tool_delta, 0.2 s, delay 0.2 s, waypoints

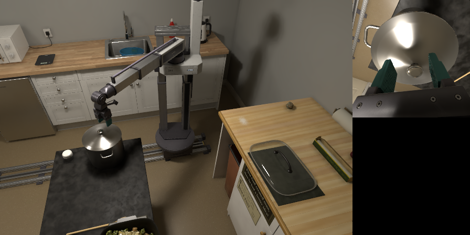R -444 995 1077, 0 100 -1, 85 0 -53, 60. Base. Camera 2107, 0 67 75, 100 0 0

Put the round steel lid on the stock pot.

R556500500500500499500 B500500500
